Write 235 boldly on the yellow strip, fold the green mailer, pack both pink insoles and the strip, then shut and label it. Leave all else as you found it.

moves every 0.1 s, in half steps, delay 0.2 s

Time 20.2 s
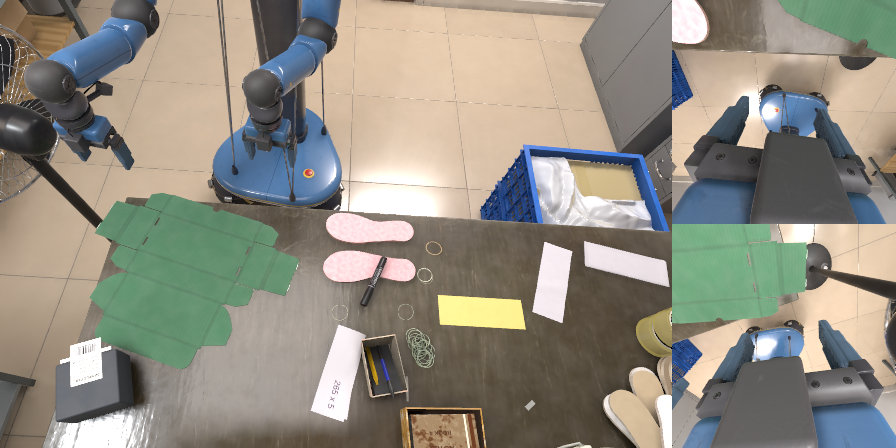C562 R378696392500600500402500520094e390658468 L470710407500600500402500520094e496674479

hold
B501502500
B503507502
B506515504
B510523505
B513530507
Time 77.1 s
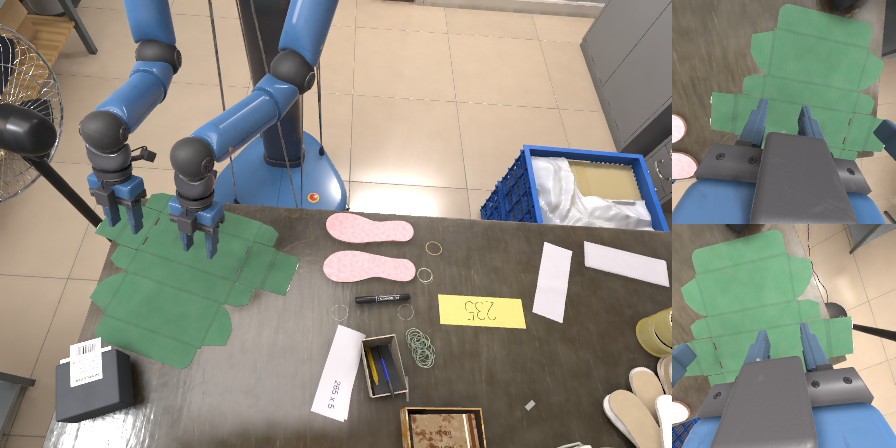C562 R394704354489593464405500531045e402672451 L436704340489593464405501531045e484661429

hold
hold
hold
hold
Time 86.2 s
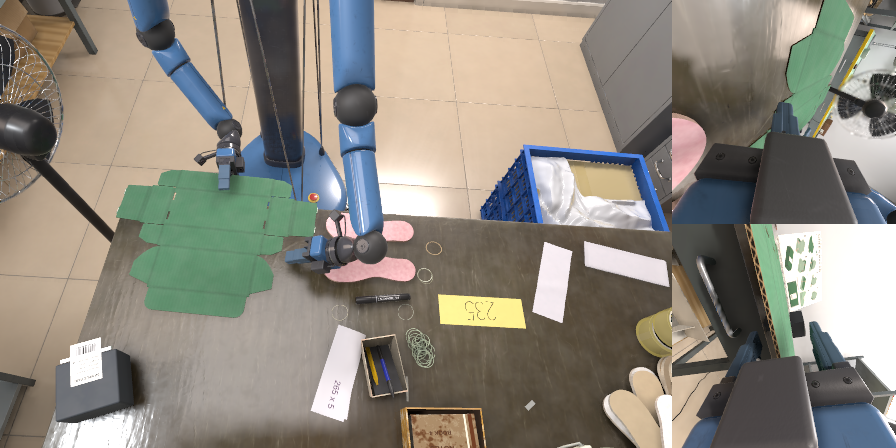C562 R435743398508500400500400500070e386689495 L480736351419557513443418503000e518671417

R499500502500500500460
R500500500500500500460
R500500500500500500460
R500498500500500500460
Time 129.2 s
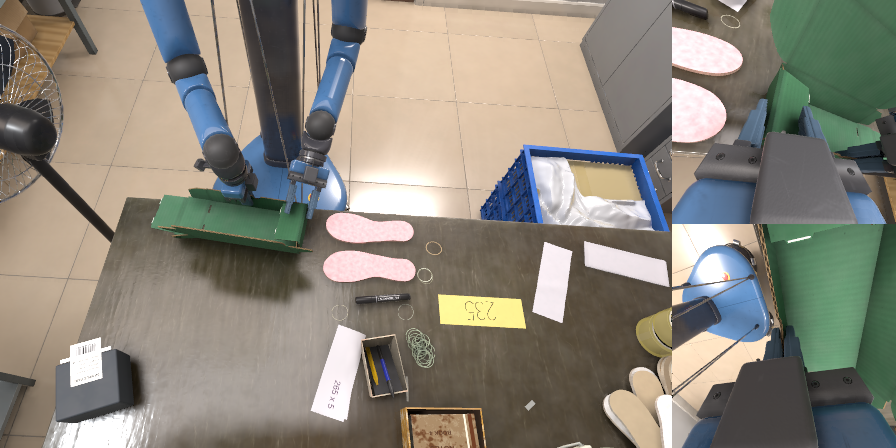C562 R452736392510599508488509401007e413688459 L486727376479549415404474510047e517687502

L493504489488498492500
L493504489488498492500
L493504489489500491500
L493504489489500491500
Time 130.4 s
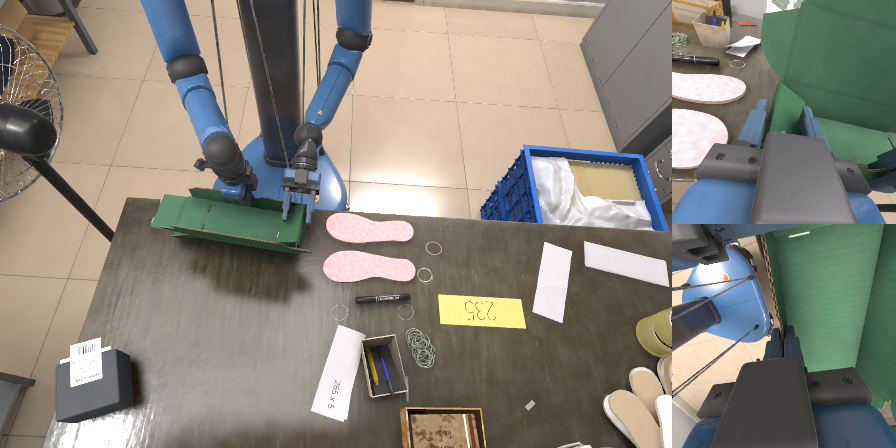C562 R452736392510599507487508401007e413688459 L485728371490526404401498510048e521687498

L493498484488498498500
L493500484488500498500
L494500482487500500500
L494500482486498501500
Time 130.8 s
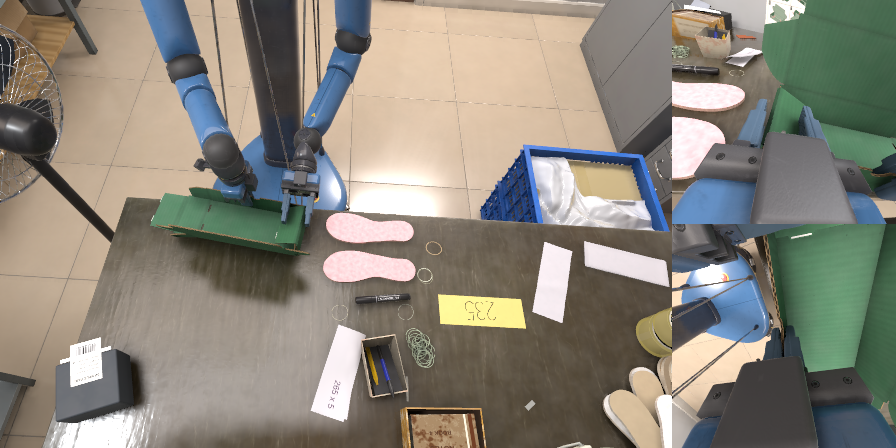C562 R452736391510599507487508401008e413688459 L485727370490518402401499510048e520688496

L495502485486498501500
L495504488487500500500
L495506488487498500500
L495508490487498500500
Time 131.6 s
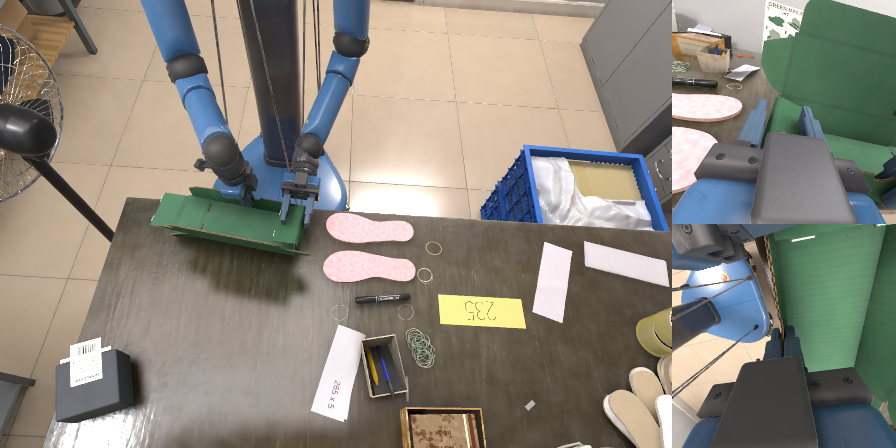C562 R452736391510599507487508401008e413688459 L484725369488504401401498511047e519689493

L495508490
L496502492
L495498493
L497494495
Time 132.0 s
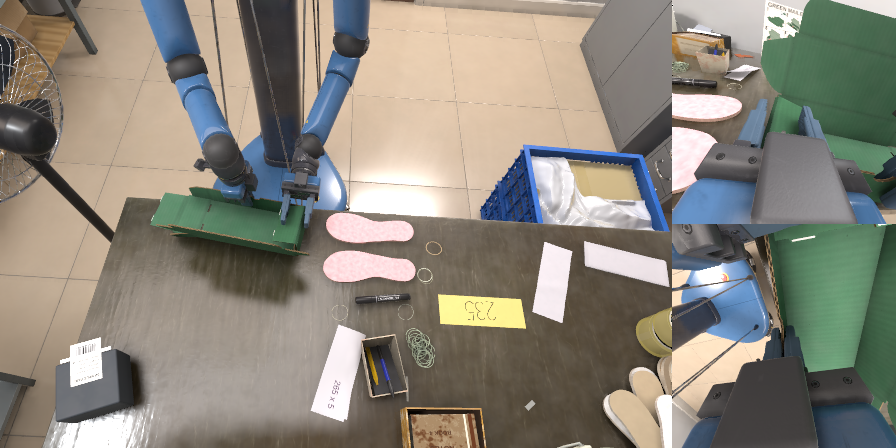C562 R452736391510599507487508401008e413688459 L484725369488504401401498512047e519689493

hold
L495492493
L495494490
L498502490
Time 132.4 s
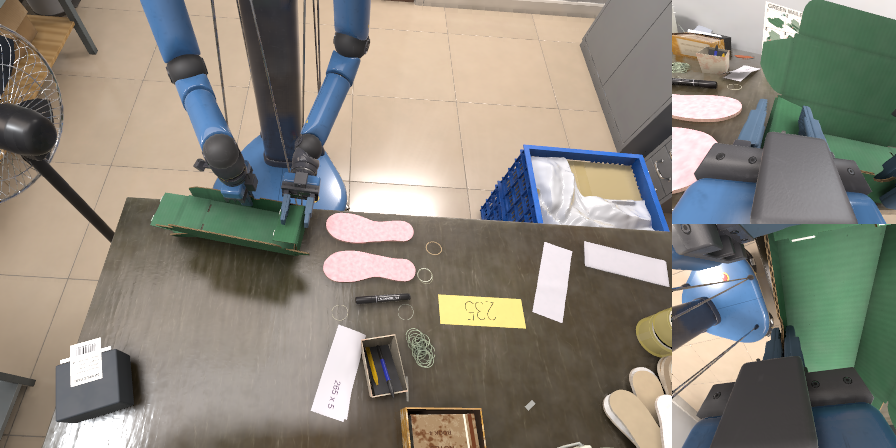C562 R452736391510599507487509401008e413688459 L484725369488503401401498511047e519689494

L501508493
L501512493
L501516493
L501518496
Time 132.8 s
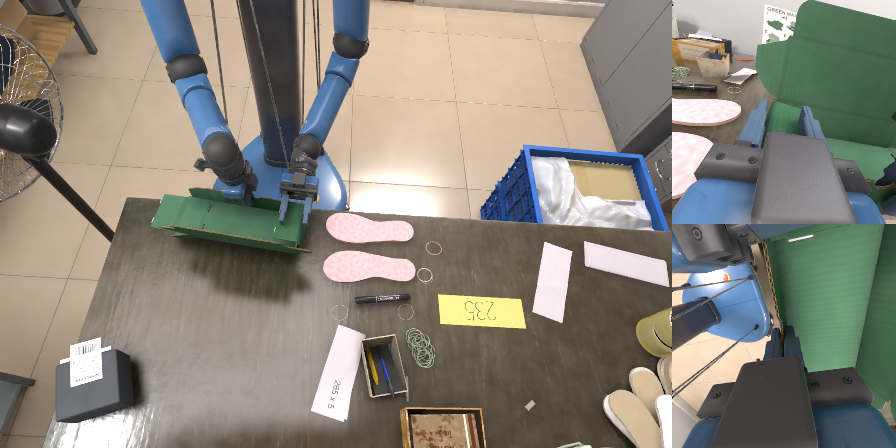C562 R452736392510599507487509401007e413688459 L484724368489502401401500511046e519689493

L500518497
hold
hold
R500502497500500500500
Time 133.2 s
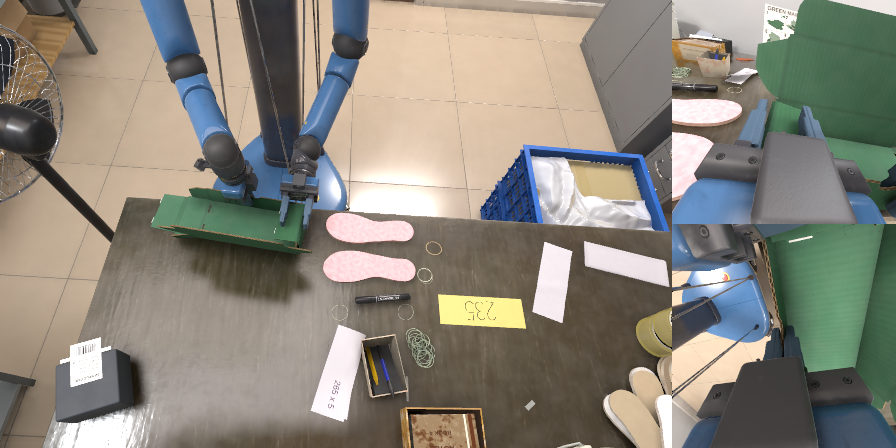C562 R452736392510599507487509401007e413688459 L484724367489503401401501511046e519689492

hold
hold
R501502498
R500502497500500500500
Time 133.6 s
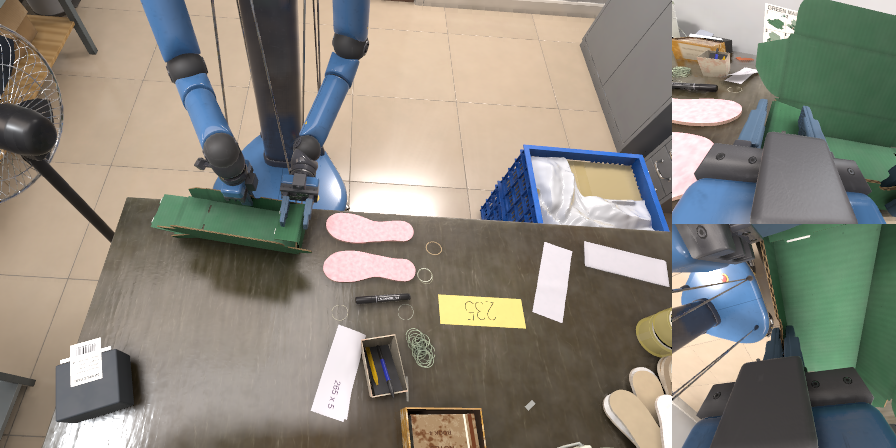C562 R452736392510599506486508401007e413688459 L484724367489503401401501511046e519689492

hold
hold
hold
R500502497503498500529
hold
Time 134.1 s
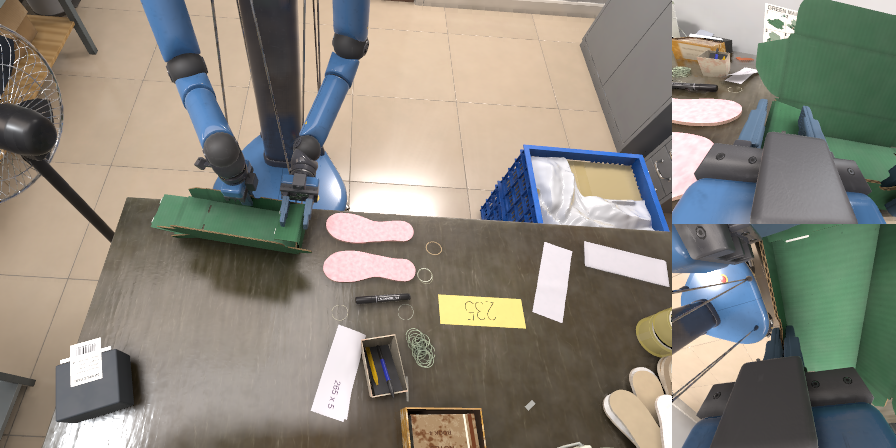C562 R452736392510599506485507401007e413688460 L484724367489503401401501511046e519689492

hold
hold
hold
hold
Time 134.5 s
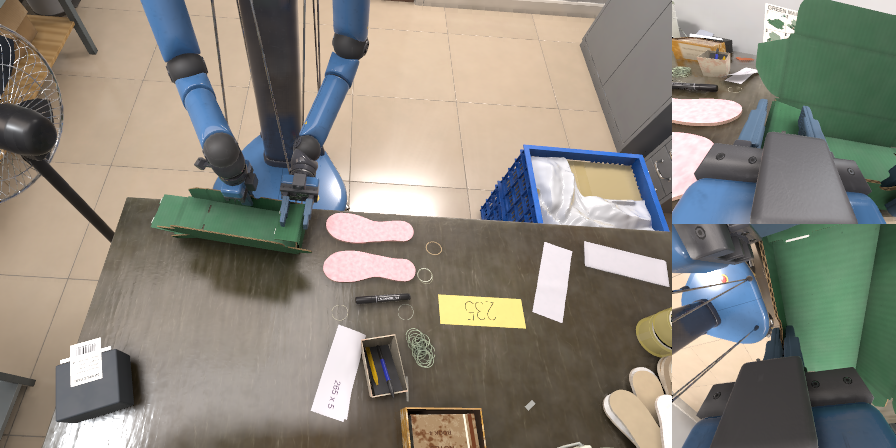C562 R452736392510599506485508401012e413688459 L484724367490503401401501511046e519689492

R500502497500500500500
hold
hold
R501500496
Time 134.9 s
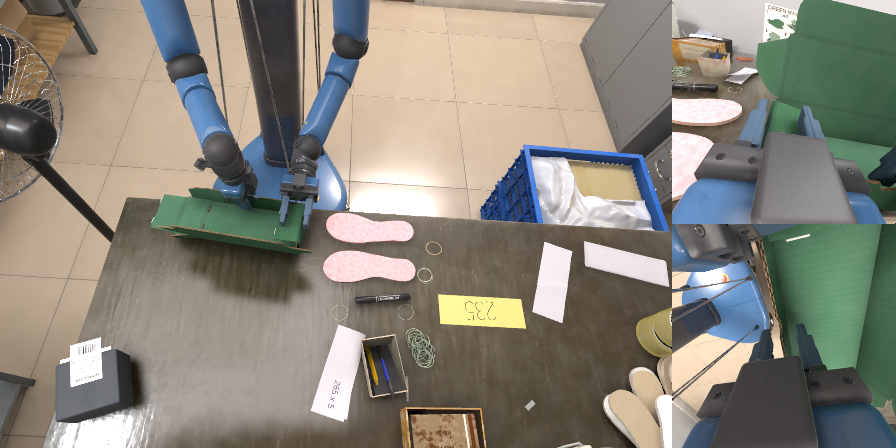C562 R452736392510599506486508401036e413688459 L484724367489503401401501511046e519689492

hold
hold
R501502493
hold
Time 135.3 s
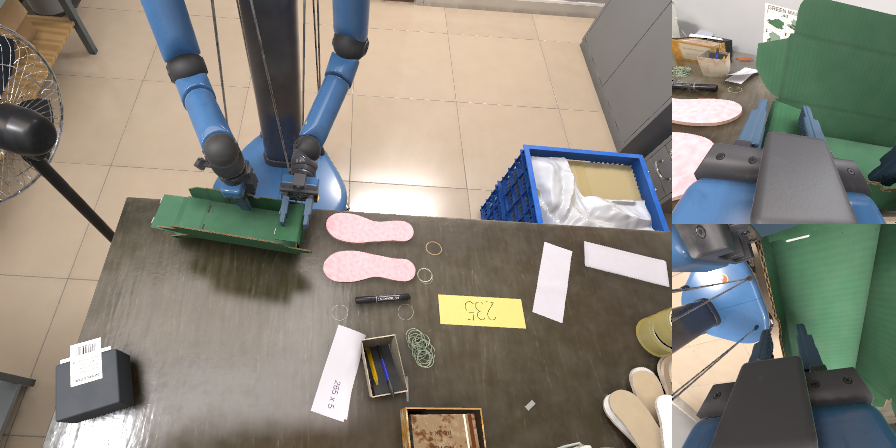C562 R452736392510599506486508401036e413688459 L484724367489503401401501511046e519689492

R501502496
hold
hold
hold
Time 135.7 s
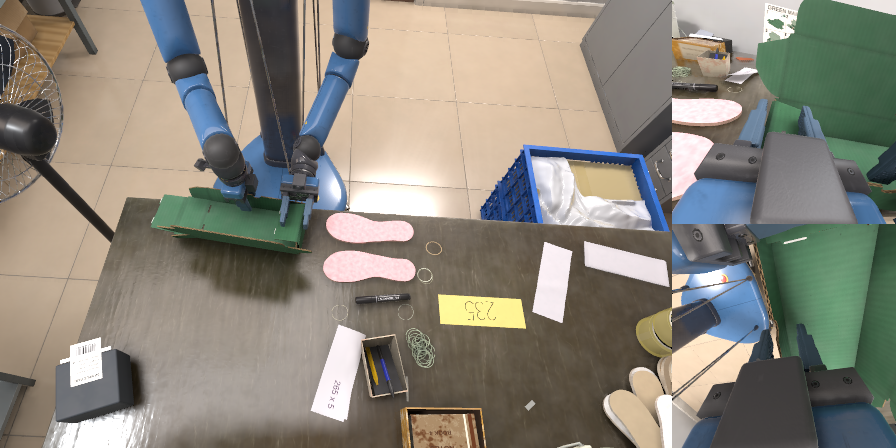C562 R452736391510599506486508401036e413688459 L484724367489503401401501511046e519689492

R506488508503494497500
R509470518504490495500
R491454513500494494500
R466452506495500496500
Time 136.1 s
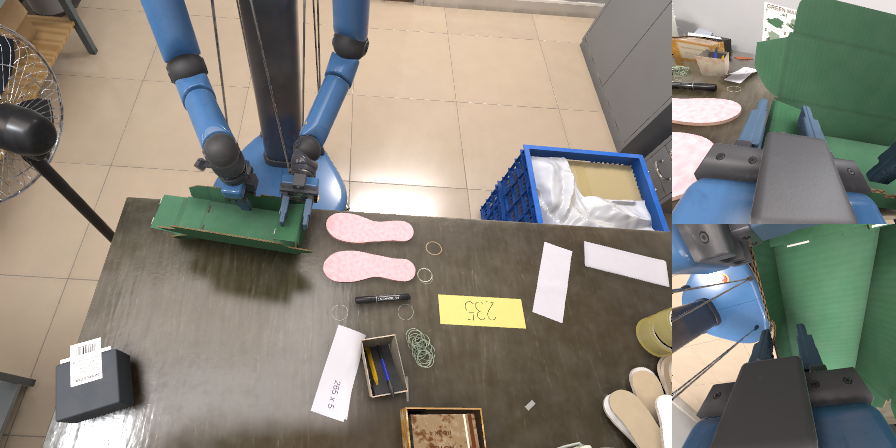C562 R453735392511599507488508401036e413688459 L484725367489503401401501511046e519689492

R427482506
R393518511502500501500
R378536514506498502500
R375538514506498502500
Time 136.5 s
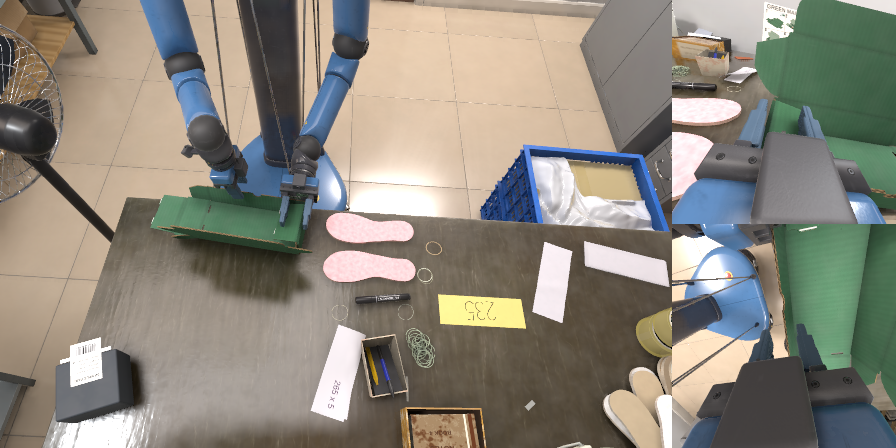C562 R445727395514599505490507401036e410689463 L484725367489503401401501511046e519689492

R375540514506500502500
R379538513504506501500
R397530504508524499500
R421520494515544497500
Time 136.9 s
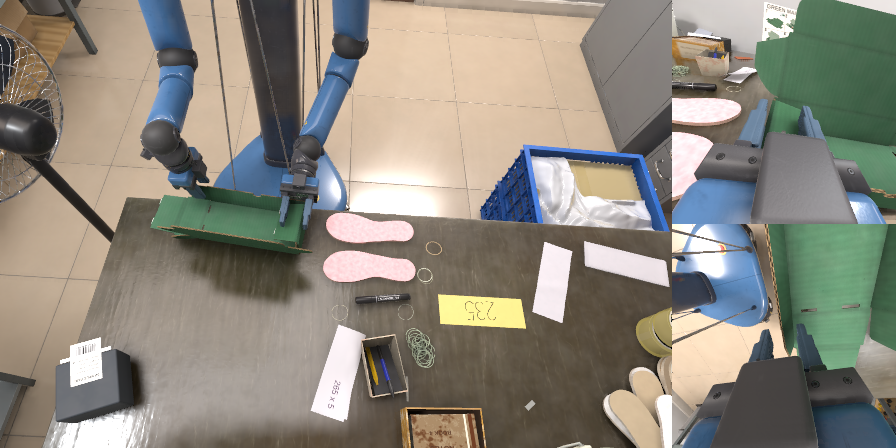C562 R418734399513599509491510401036e404691471 L484725367489503401401501511046e518689492

R457508479517560496500
R489498470515568495500
R504494467515572492500
R509492468518572489500
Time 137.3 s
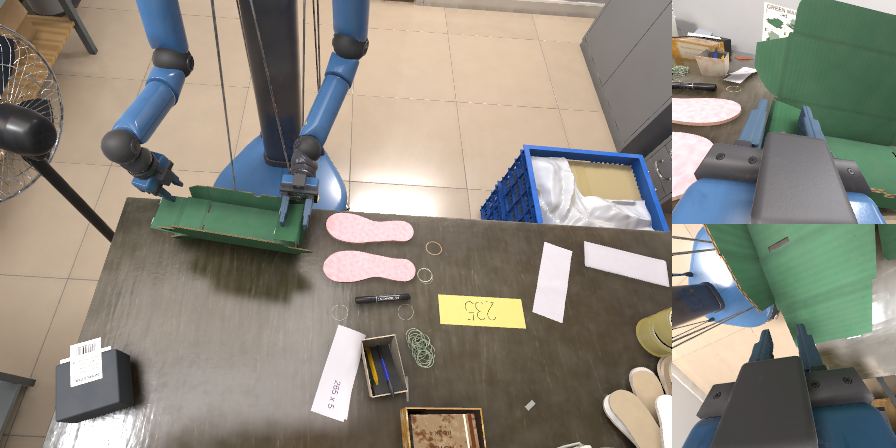C562 R401738398520597513462520410036e401690468 L484725367489503401401500511046e519689492

R509492468522572487500
R507492467524570487500
R506492468529568485500
R507490470531568485500
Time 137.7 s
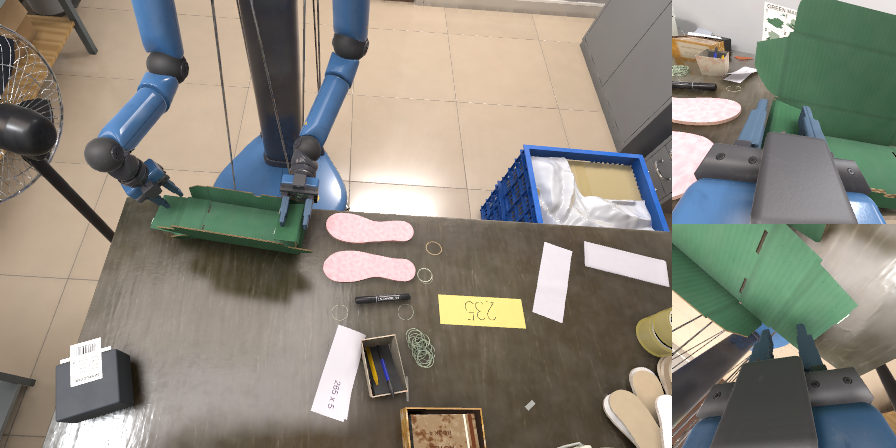C562 R403736391534593511424535446036e399689462 L484725367489503401401500511047e518689492

R506490471536566486500
R506490471540564487500
R506490471542562488500
R507490470543560489500
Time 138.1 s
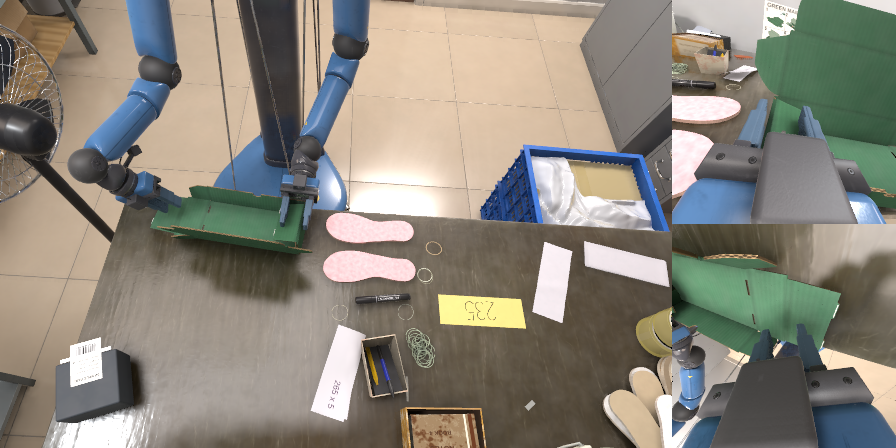C562 R404734385550586511414551500036e396687455 L484725367488503401401499512047e518689492

R506490471547556488500
R505490473550554487500
R505488473553552487500
R506488471557550485500
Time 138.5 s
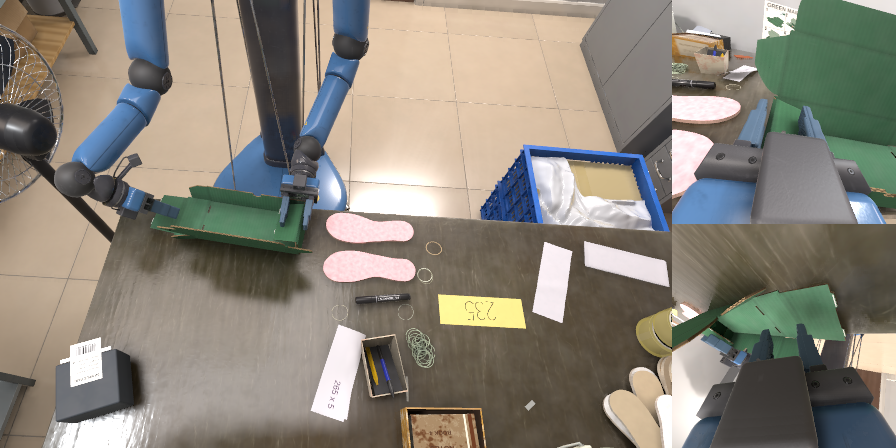C562 R406732379563576513431549553036e393684447 L484725367488503401401499512047e518689492

R506488471559548487500
R506488471557546488500
R505488470554548489500
R503490469550550490500
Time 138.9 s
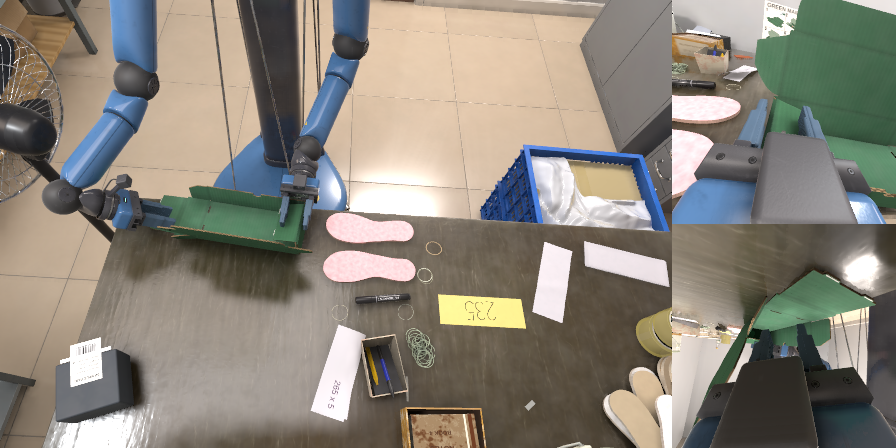C562 R407729373576563516463522590036e388679438 L484725367488503401401499512047e518689492

R503492471543544492500
R502494476538538493500
R501496480528530495500
R502498486520520498500
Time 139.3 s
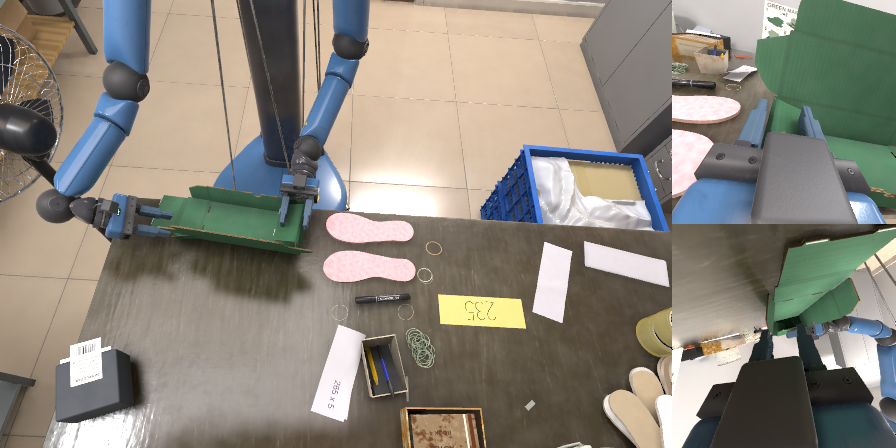C562 R408727367585551509497487599036e385676433 L484725367488503401401499512047e518689492

R501500493510510498500
R500500497
R500500497500500500500
hold
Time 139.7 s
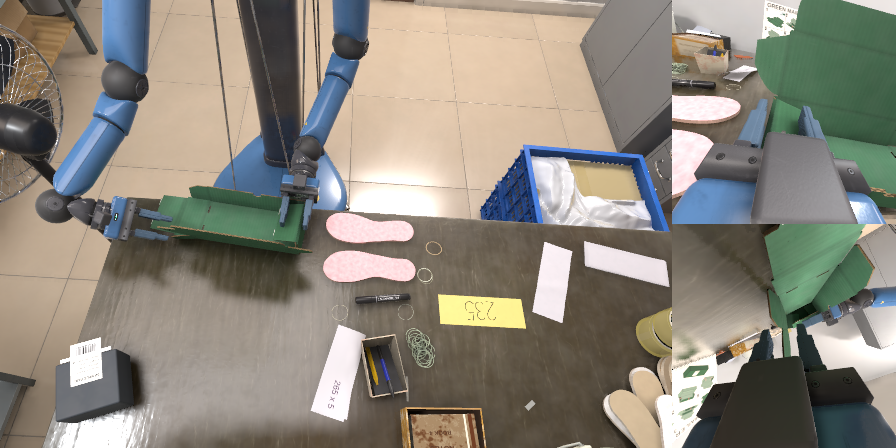C562 R408726364588548503513471595036e385676434 L484725367488503401401499512047e518689492

R503504500
R514510499
R529516496
R542522497
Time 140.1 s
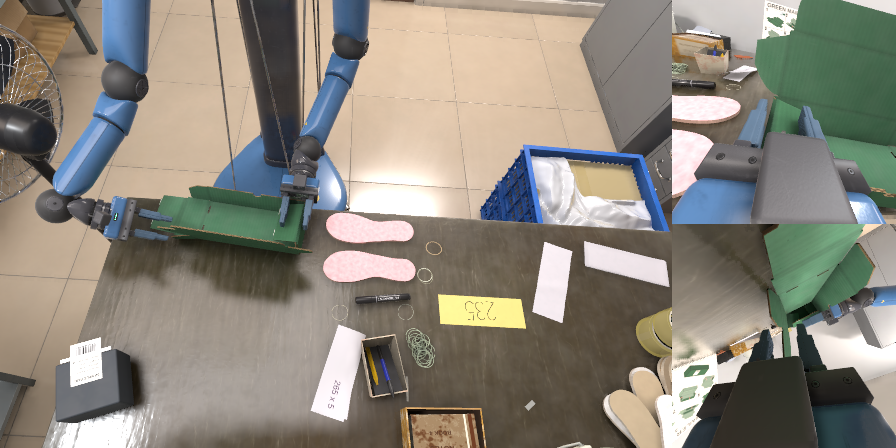C562 R409726364588548503513471595036e385676434 L484725367488503401401499512047e518689492

R548526499
R550528500
R548528499
R540524500
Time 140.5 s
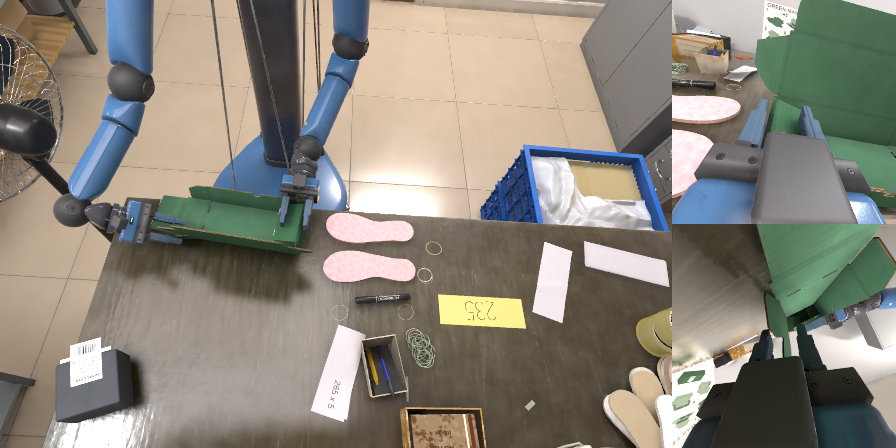C562 R417730364588548503513471595036e389677434 L484725367488503401401499511047e518689492

R530518499
R517510499
hold
hold
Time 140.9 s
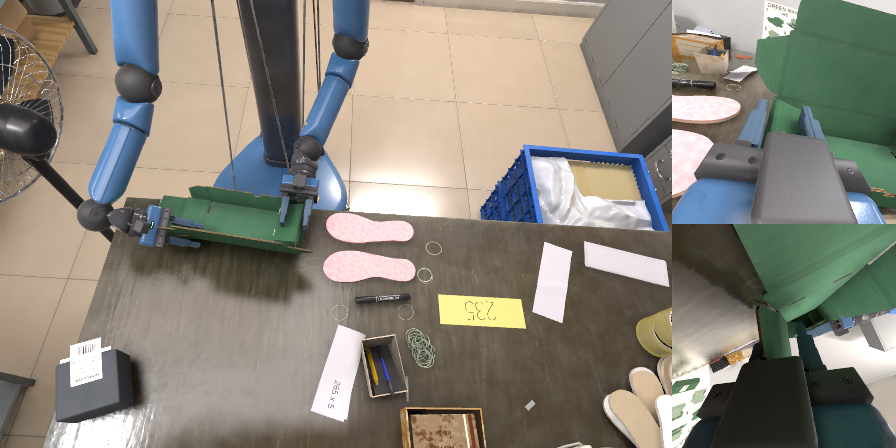C562 R426735364588548503513471595036e392678434 L484725367489503401401499511047e518689492

hold
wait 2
R499502502
hold
R498502499
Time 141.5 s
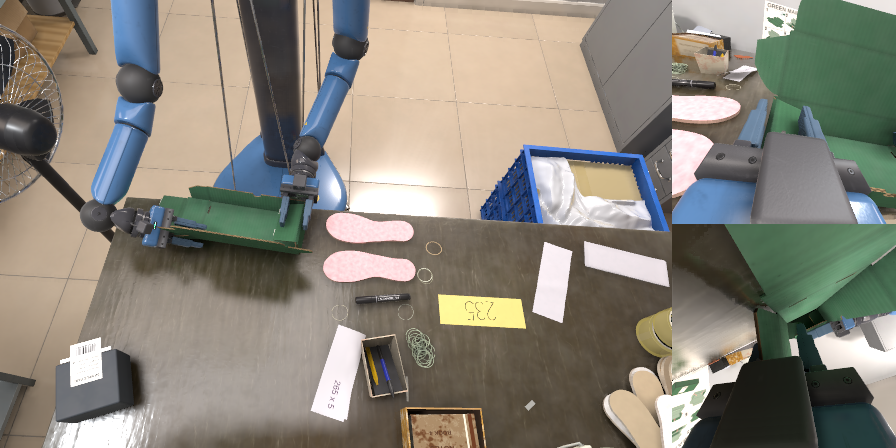C562 R427735364588548503513471595036e392678434 L484725367489503401401499511047e518689492

hold
hold
R500502497500502500464
hold
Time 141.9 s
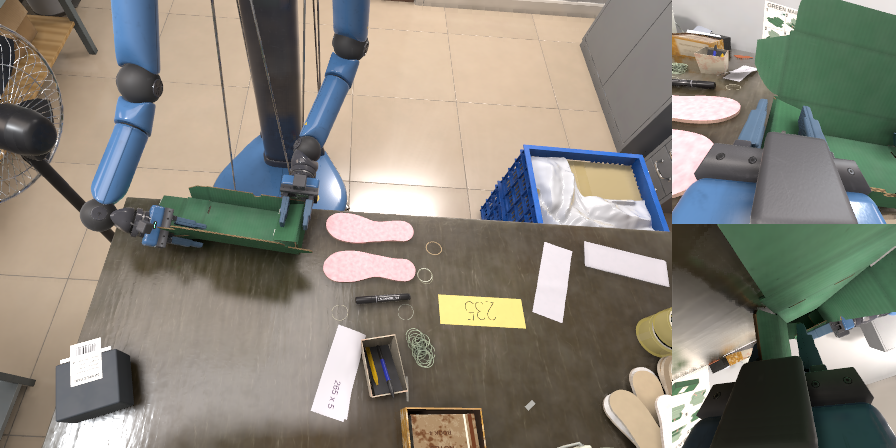C562 R427735364588548503513471595036e392678435 L484725367489503401401499511047e518689492

hold
R500500500
hold
hold
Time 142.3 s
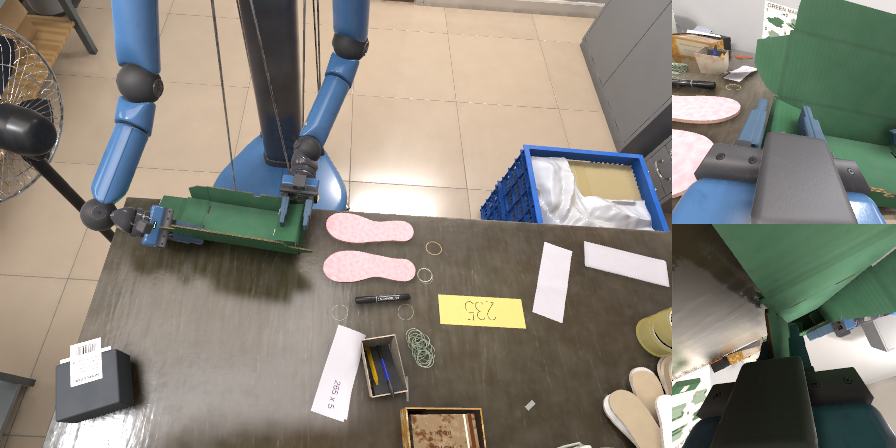C562 R427735364588548502514471595011e392678435 L484725367489503401401499511047e518689492

hold
hold
R503500500497498500500
R502500501493498502500
R502498504485500503500
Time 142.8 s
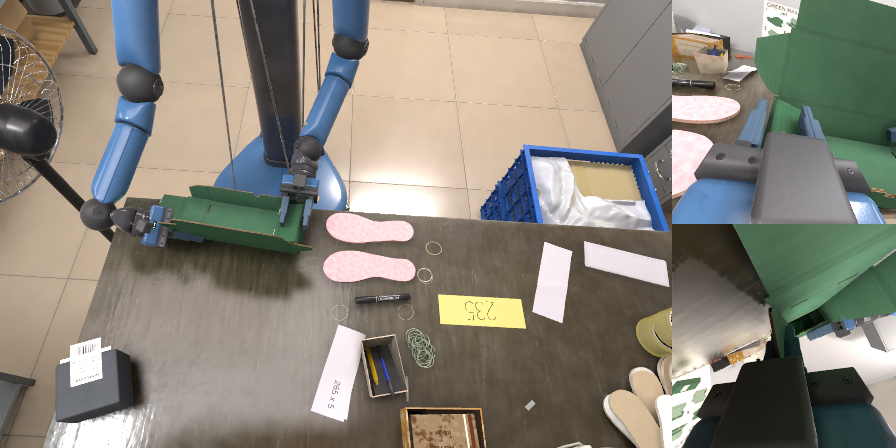C562 R426736364588548501514472595007e392679435 L484725367488503401401499512046e518689492

R502498507478500505500
R504498508473500504500
R504500508473500504500
R504500508473498504500
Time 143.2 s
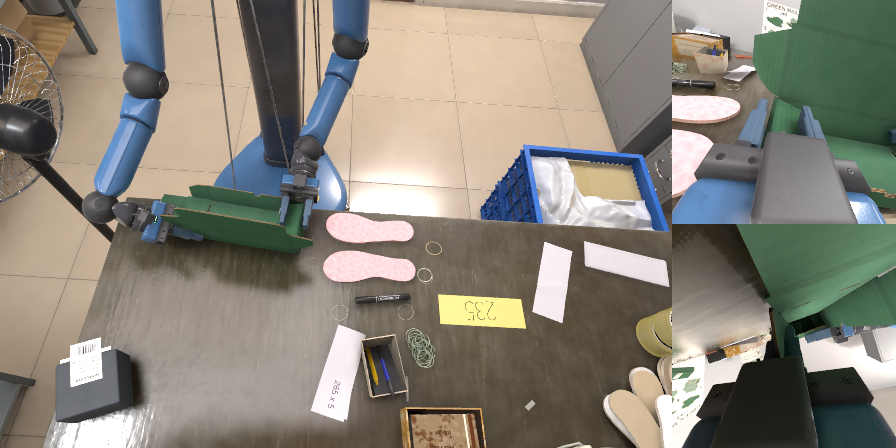C562 R426735365587549495514486598007e394682441 L484725368488503401401499512047e519689492

R505502507476498503500
R506504505480498502500
R506504505485498503500
hold
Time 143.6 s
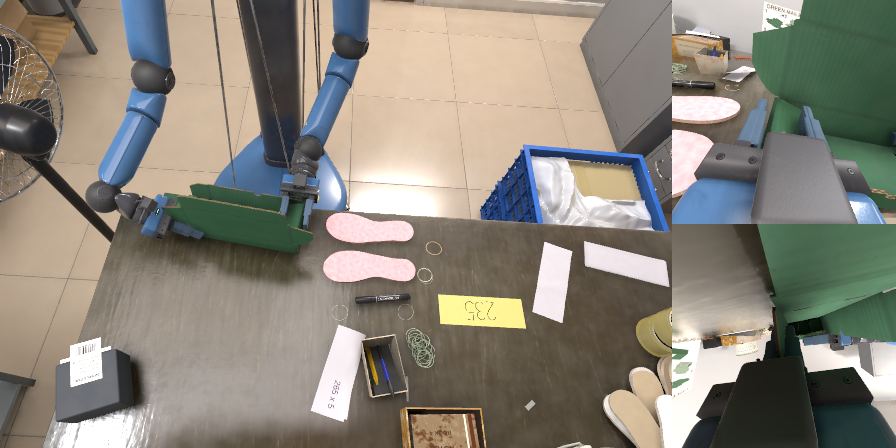C562 R426735366586550487514501599008e395685448 L484725368488502401401499512047e519689492

R507506504
hold
hold
hold
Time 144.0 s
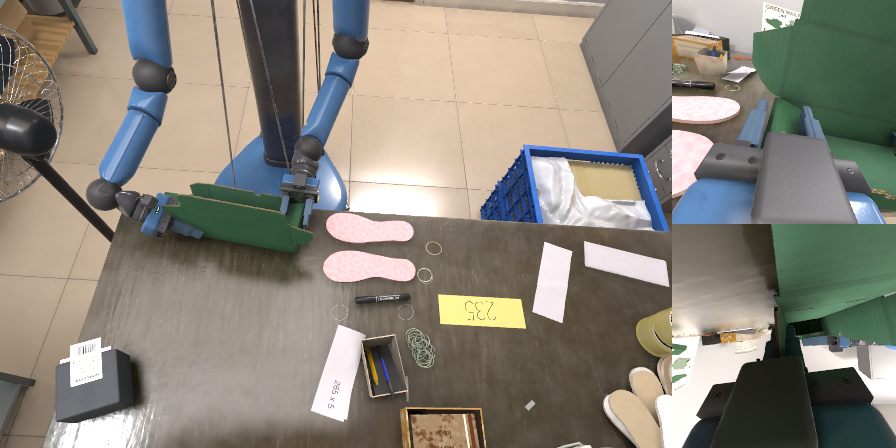C562 R426734367585550486514504599008e395686450 L484725368488502401401499512047e519689492

hold
hold
hold
L502516491505496497485
L505520488514496496500
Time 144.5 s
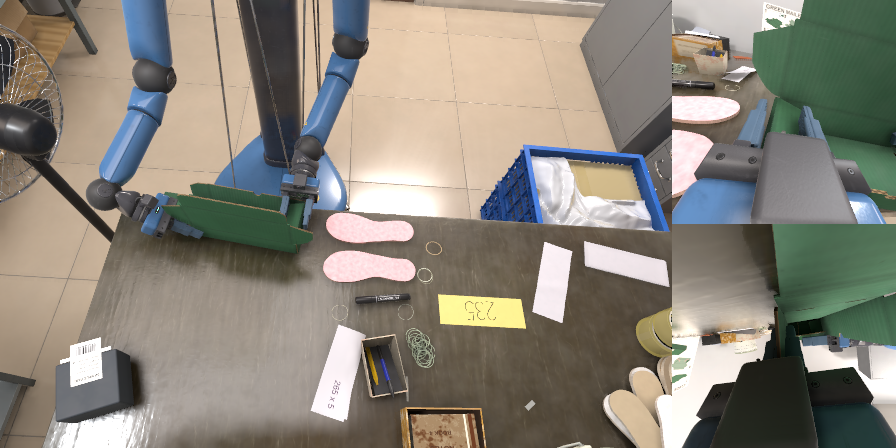C562 R426735367585550486514504599008e395686450 L484725368488502401401499512047e519689492

L506524487517496496500
L509526487518498494500
R510500501492500501500 L510528488518498494500
L512530489515492495500
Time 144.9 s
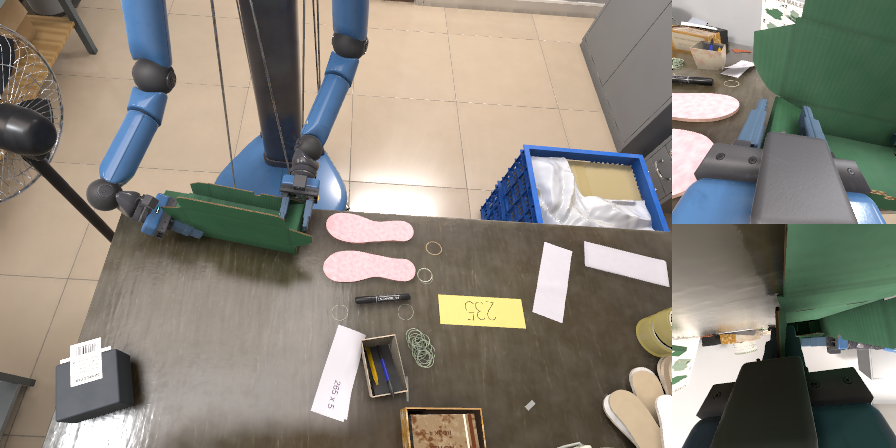C562 R426735367585550486514503599009e395686450 L483726367487508401401498513047e518689493

L515532489514490493500
L515534489515490492500
L513538490515490492500
L512540492515490492500
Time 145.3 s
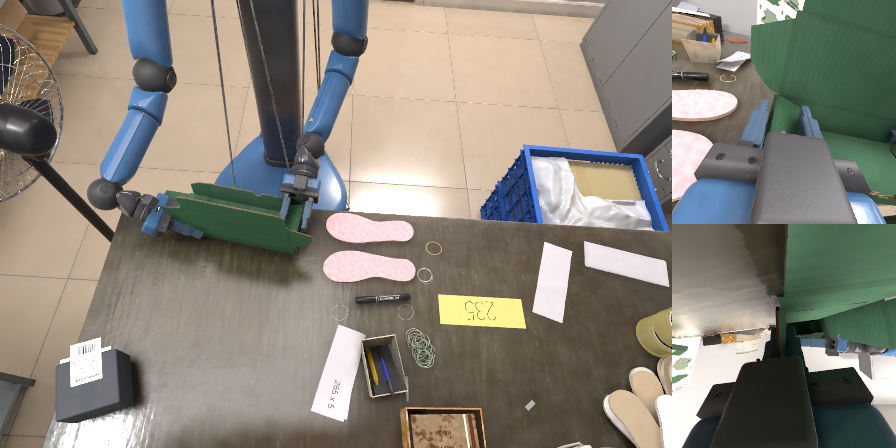C562 R426735367585550485515504599009e395686450 L483726366484516403401497516043e518689494

L512542492516490487500
L511546493517490486500
L512548495519492484500
L512550495519492484500
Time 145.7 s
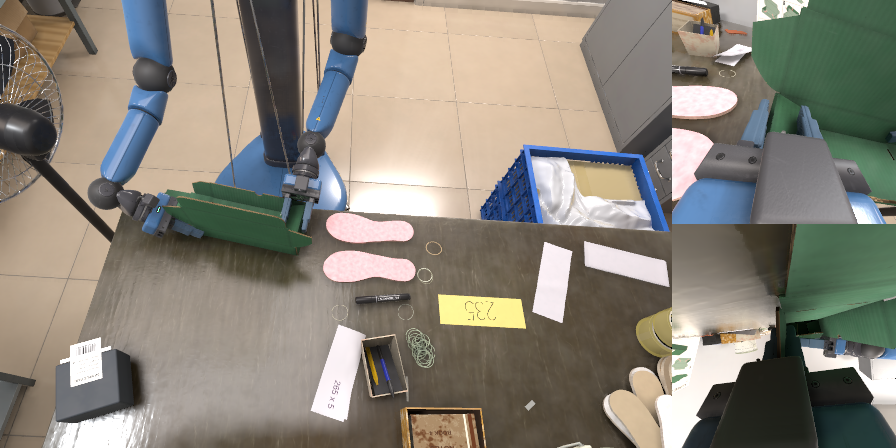C562 R426735367585550485515504599009e395686450 L484726366483521404401495516042e517689494

R507498495 L511552496521492484500
L511554496523492483500
L512560495527492481500
L513564498531494479500
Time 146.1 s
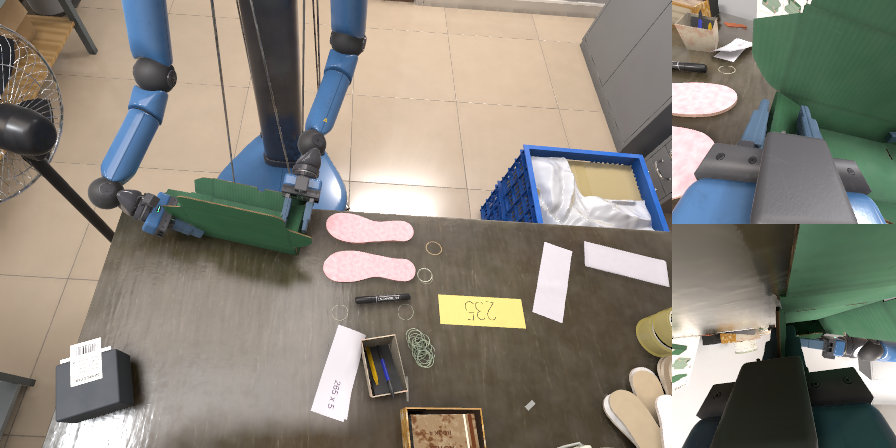C562 R426735368585550485515504599009e396686450 L484727366483526405402493516042e517689494

L513568498534494479500
L511572499534494479500
L511572499529496478500
R501504493500500500500 L501504493500500500510
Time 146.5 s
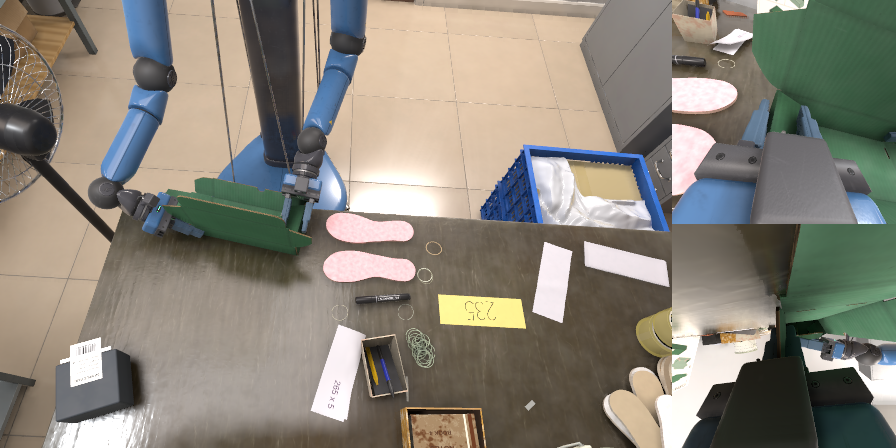C562 R426735368585550485515505599009e396686450 L484727366483533407402492515041e517689493

L501504493500500500500
R503504497497500500500 L501508490
hold
L504506498505498494490
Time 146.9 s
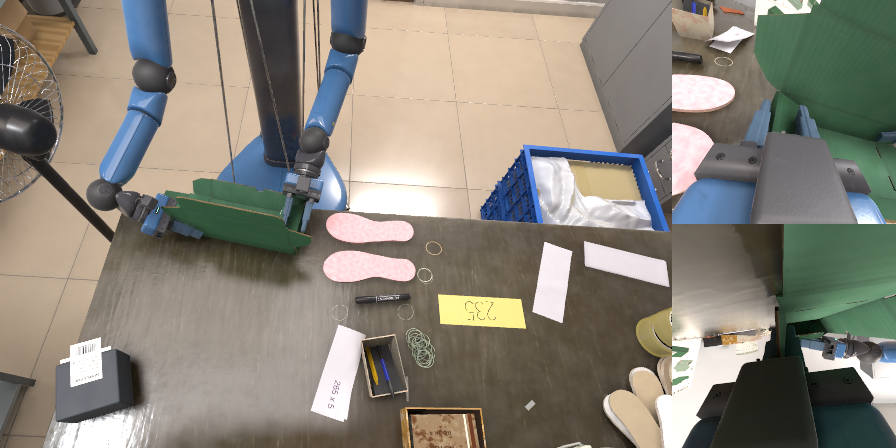C562 R426735367585550486515502599008e395686450 L483726365480531407402488517041e517689494

L504506498504498495500
hold
hold
L503508500
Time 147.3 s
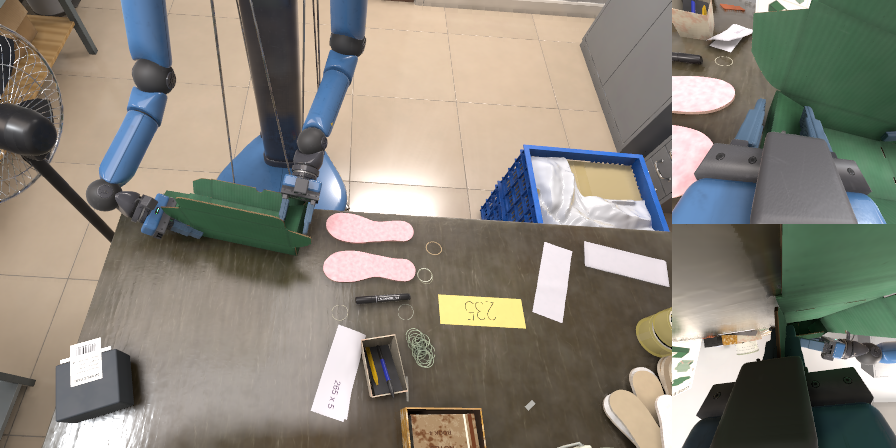C562 R426735367586550486515501599008e395686450 L483727365482534408402491516051e517689493

hold
hold
hold
L508494506507498498508
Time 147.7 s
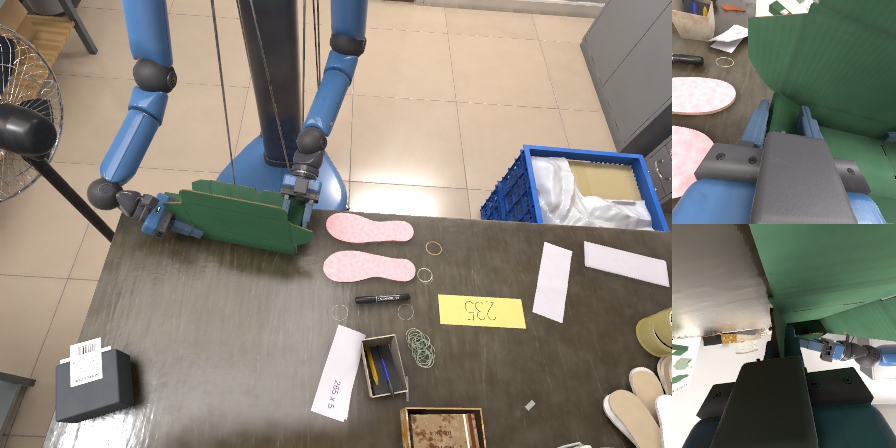C562 R426735367585550485515504599007e395686450 L483727365482534408402491516042e517689493

L512478513512500495500
L512462520519502493500
L507456529526502491500
L503454534530502486500
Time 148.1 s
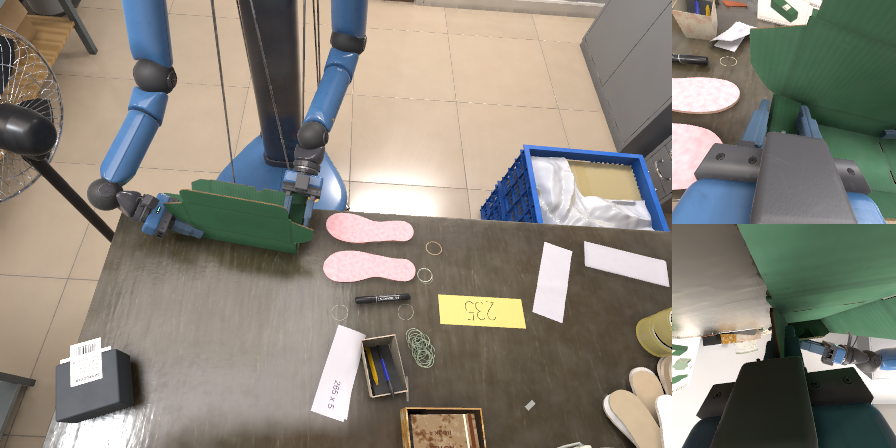C562 R426735367585550485515504599007e395686450 L485723367483541410401493515044e517689495

L500454537533502486500
L499460538534502487500
L497468537534504487500
L497478529528502489500
